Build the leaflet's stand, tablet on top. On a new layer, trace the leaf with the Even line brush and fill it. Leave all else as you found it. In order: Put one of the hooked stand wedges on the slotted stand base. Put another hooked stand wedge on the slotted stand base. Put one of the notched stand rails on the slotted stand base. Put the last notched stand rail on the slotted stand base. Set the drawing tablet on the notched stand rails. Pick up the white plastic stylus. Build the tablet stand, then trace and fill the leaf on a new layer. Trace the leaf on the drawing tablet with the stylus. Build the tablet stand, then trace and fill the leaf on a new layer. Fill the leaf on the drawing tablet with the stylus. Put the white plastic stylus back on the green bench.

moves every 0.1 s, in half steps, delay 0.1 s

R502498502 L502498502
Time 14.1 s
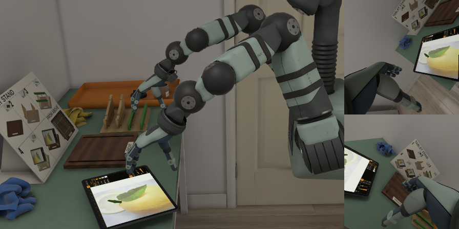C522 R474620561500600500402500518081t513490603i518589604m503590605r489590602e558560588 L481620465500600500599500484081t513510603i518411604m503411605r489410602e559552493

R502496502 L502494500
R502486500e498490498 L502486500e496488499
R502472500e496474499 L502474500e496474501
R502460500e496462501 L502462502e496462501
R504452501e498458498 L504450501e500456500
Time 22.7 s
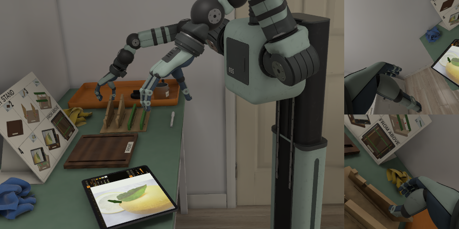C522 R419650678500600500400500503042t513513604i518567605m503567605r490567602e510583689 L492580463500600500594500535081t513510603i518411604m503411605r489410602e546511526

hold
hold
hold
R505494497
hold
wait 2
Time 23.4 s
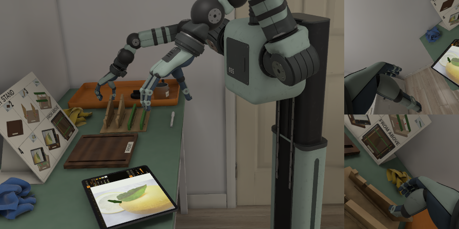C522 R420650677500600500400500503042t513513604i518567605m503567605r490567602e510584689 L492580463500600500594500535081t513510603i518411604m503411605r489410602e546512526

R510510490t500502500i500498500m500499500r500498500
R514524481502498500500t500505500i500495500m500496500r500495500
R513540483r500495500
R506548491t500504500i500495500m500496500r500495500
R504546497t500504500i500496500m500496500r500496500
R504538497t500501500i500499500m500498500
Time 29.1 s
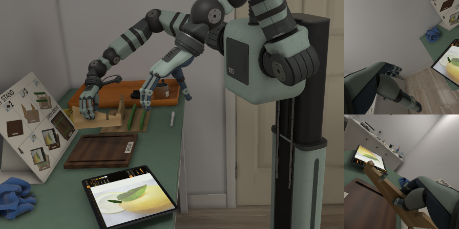C522 R420639596508593465470469410006t512530605i517548606m503548605r489546602e479569662 L492580463500600500594500535081t513510603i518411604m503411605r489410602e546511526

R501504424489464504500
R502534438491472504500
R501562457495482503500
R502564479496490501500m500500501
R503546493
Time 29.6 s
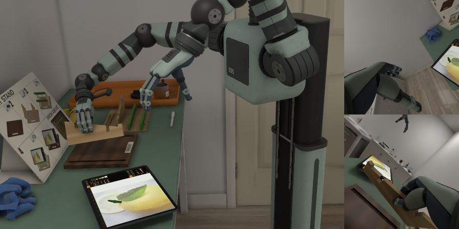C522 R420646579515591461497461408006t512530605i517548606m503548605r489546602e470580646 L492580463500600500594500535081t513510603i518411604m503411605r489410602e546511527

R504524501
R504506501500502502500
Rm500499499
hold
hold
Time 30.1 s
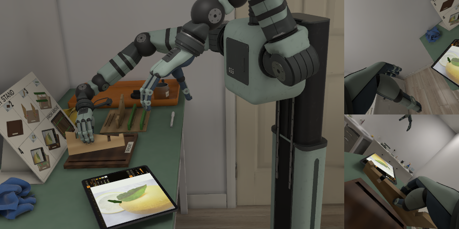C522 R420652578515590460498460409006t512530605i517548606m503548606r489546602e469586643 L492580463500600500594500535081t513510603i518411604m503411605r489410602e546511527

hold
hold
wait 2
R503504493
R504512489502500498500
R505516487
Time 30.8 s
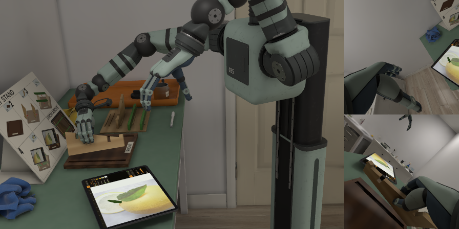C522 R420653578515590460498460408006t512530605i517548606m503548606r489546602e469586643 L492580463500600500594500535081t513510603i518411604m503411605r489410602e546511526

R503516487502502498500
R502514491
R504512497
R505508503
R503504505
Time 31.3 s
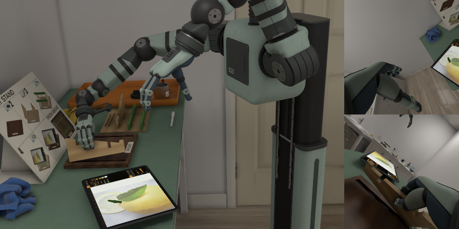C522 R420658576517590461497461408006t512530605i517548606m503548606r489546602e469590640 L492580463500600500594500535081t513510603i518411604m503411605r489410602e546511526

R504502507
R503500504502498500500
R503500495516496499500
R501498487530494498500
R498496482536494499500
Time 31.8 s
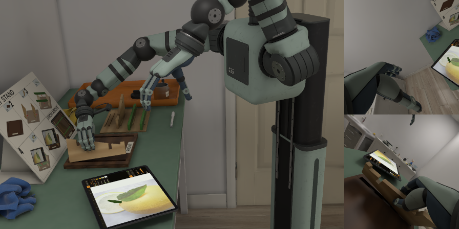C522 R420659577518593468498467405006t512530605i517548606m503548606r489546602e469589639 L492580464500600500594500535081t513510603i518411604m503411605r489410602e546511527

R500498480538494498500
R500500480539494500500
R501500484537494503500
R502504489524496509500
R507508493510498516500
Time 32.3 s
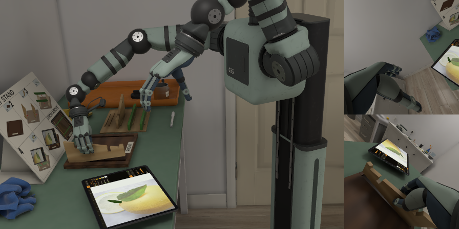C522 R419659573518598500504500400006t512530605i517548606m503548606r489546602e466579624 L492580463500600500594500535081t513510603i518411604m503411605r489410602e546511527

R508510498502500518500
R508508500501500516500
R508506500500500512500e500494510
R508506500500500510500
R506504501
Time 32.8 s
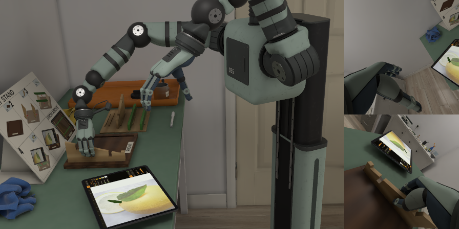C522 R420662573505600503504503400006t512530605i517548606m503548606r489546602e466573625 L492580463500600500594500535081t513510603i518411604m503411605r489410602e546511527

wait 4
Rt500505499i500496499r500499500
Rt500501500i500500501m500500501r500499500
Rt500499500i500501500m500501500r500501500
hold
Rt500499499i500501499m500502499r500502500
R504500499t500499500i500502500m500502500r500502500
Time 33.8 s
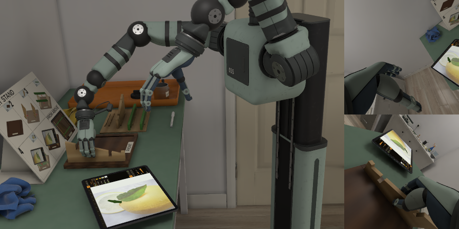C522 R420662573503600503504503400009t512528605i517549606m503549606r489547602e466573626 L492580463500600500594500535081t513510603i518411604m503411605r489410602e546512526

Rt500495500i500506500m500505500r500505500
Rt500493500i500508499m500508500r500509500
Rt501491500i500509499m500510500r500511500
Rt501490500i500510500m500511500r500512500
Rt501490500i500510500m500510500r500511500
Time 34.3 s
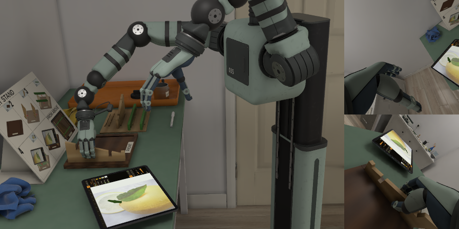C522 R420663573504600503504503400023t512522605i517557605m503557605r489556602e466573626 L492580463500600500594500535081t513510603i518411604m503411605r489410602e546512527

hold
hold
hold
hold
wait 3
R502488500
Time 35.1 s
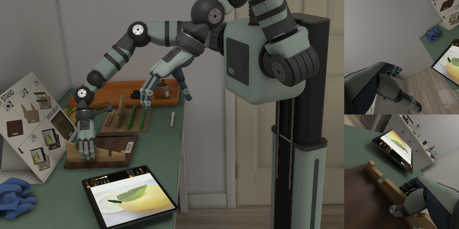C522 R420663573504600503504503400042t513512605i517567605m503567605r489566602e466573626 L492580463500600500594500535081t513510603i518411604m503411605r489410602e546512527

R502474500
R502452502
R505430505500502500500
R506424521500510500500
R508436547500520500500
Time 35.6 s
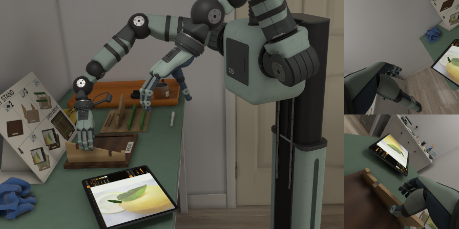C522 R420651573503600503502502400042t513512605i517567605m503567605r489566602e467566628 L492580463500600500594500535081t513510603i518411604m503411605r489410602e546512527

R510460569500530502500
R512482579500536502500
R513494581500538500500
R513498581500538500500
R513498581502538500500e533496571
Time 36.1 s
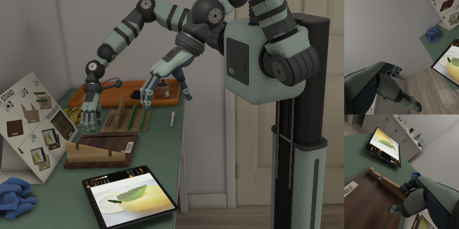C522 R423645592503600501473502404042t513512605i517567605m503567605r489566602e474555645 L492580463500600500594500535081t513510603i518411604m503411605r489410602e546512526

R513498581502536502500
R513496581500536502500
R513498581500538502500
R513498581500538502500
R513498583502538502500
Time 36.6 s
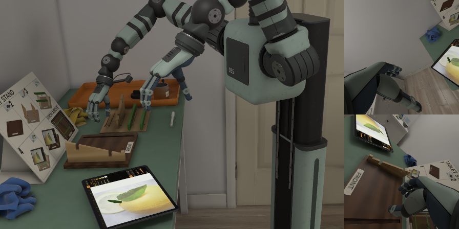C522 R426645613502600501442502418042t513512605i517567605m503567605r489566602e484554663 L492580463500600500594500535081t513510603i518411604m503411605r489410602e546512526

R513496581500538500500
R513496581500538500500
R513498581500538502500
R513498583502538502500
R515498581502538500500
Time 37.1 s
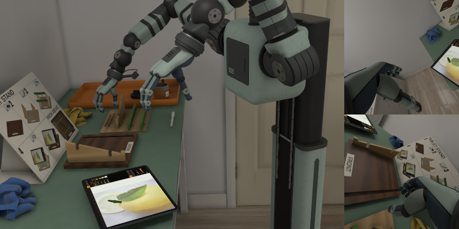C522 R429645635501600500418501443042t513512605i517567605m503567605r489566602e498557678 L492580463500600500594500535081t513510603i518411604m503411605r489410602e546512526

R514498579502536500500e534484516
R514498579500536502500e519450492
R515496581500538502500e508436478
R515496581500538502500e503446477
R513496581502538502500e502460481
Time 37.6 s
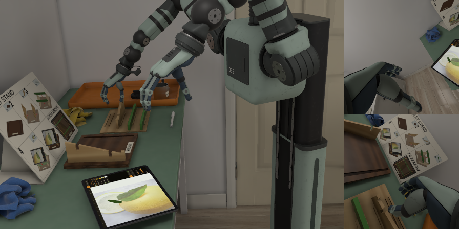C522 R432644656501600500404501473042t513512605i517567605m503567605r489566602e506551681 L492580463500600500594500535081t513510603i518411604m503411605r489410602e546512526

R512504579502536500500e496474482
R513512573500534500500e488484482
R510522557500526500500e478494484
R506528529500514502500e473506487
R504528509500506502500e476512491
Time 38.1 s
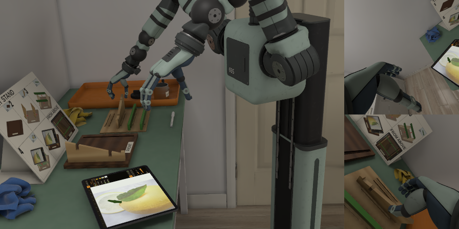C522 R434648674501600500400501501042t513512605i517567605m503567605r489566602e504544676 L492579463500600500594500535081t513510603i518411604m503411605r489410602e546512526

hold
hold
hold
hold
hold
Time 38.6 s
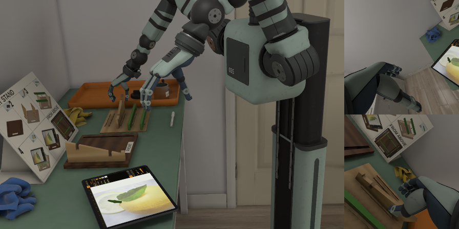C522 R434650674500600500400500503042t513512605i517567605m503567605r489566602e501546675 L492580463500600500594500535081t513510603i518411604m503411605r489410602e546512526

hold
hold
R502512500t500503500i500498500m500498500r500498500e487508495
R502528500t500507500i500495500m500495500r500495500e474520493
R500540502m500495500r500495500
R500546502t500505500i500495500m500495500r500494500
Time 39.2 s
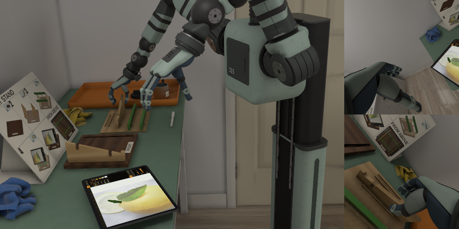C522 R434654675500600500400500503036t513516605i517564605m503564605r489564602e499547674 L492580463500600500594500535081t513510603i518411604m503411605r489410602e546512526

R500544502t500501500i500499500m500499500
R502534500500500500500t500505499i500497500m500498500
R502516500t500501500m500498500
Rt500503500m500499500
Rt500506498i500496499m500497499
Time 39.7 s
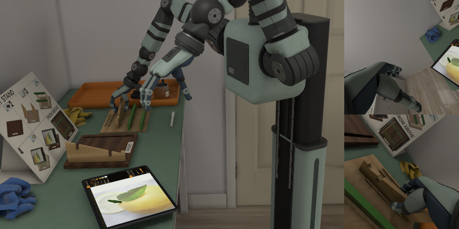C522 R433663675500600500400500503027t513521605i517560605m503560605r489559602e496555676 L492580464500600500594500535081t513510603i518411604m503411605r489410602e546512526

Rt499500500i500499500m500499500
Rt499501500i500499500m500498500r500497500
Rt500502501i500497501m500496501r500494500
Ri500496500m500495500
Rt500504500i500495500m500495500r500494500
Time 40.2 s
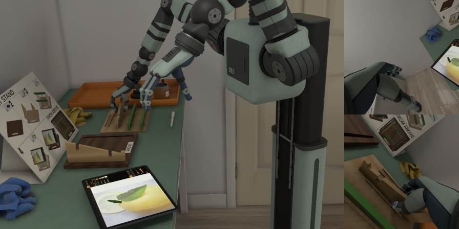C522 R433663675500600500400500503021t513524605i517557606m503557606r489555602e496556676 L492580463500600500594500535081t513510603i518411604m503411605r489410602e546512526

Rt500505500i500494500m500494500r500494500
Rt500505500i500495500m500495500r500494500
Ri500494500m500494500r500494500
Rt500505500i500494500m500494500
Rt500500499i500494500m500494500r501499499
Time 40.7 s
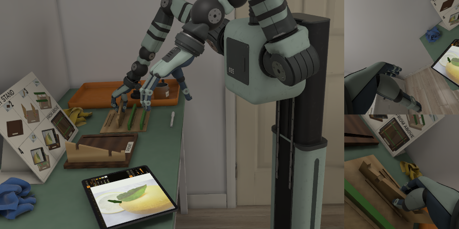C522 R433663675500600500400500503008t513528605i517549606m503549606r489548603e496556676 L492580463500600500594500535081t513510603i518411604m503411605r489410602e546512526

Rt500503499i500497499m500499499r501497499
Rt501509497i500497498m500499498
Rt501514496i500497498m500499498r500498499
hold
R502490498i500495498r500498499
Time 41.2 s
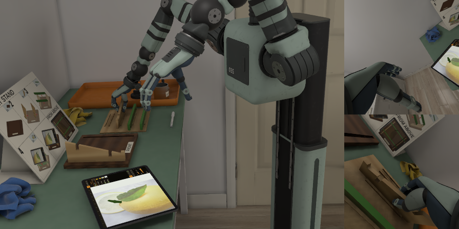C522 R433663675500600500400500502006t513529605i517547605m503548605r489547602e496556676 L492580463500600500594500535081t513510603i518411604m503411605r489410602e546512526

R502480498t501510497m500497499
R502466498
R504454499
R504446499e501456477
R504448499e496454468
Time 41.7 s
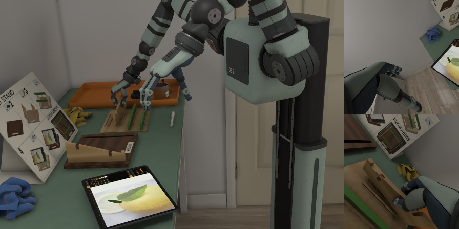C522 R434656675500600500400500503006t513529605i518548605m503547605r489546602e497550674 L492580463500600500594500535081t513510603i518411604m503411605r489410602e546512526

R502468500
R502488498
hold
hold
Rt499510497
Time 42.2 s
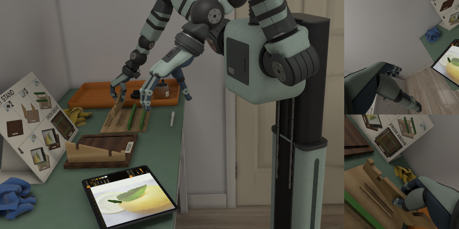C522 R433651675500600500400500503006t513529605i518548605m503547605r489546602e497544670 L492580463500600500594500535081t513510603i518411604m503411605r489410602e546512526

R504496499
R503494495500498500500
R500492490498492500500
R498490482496484501500
R497486474493476504500e492498491
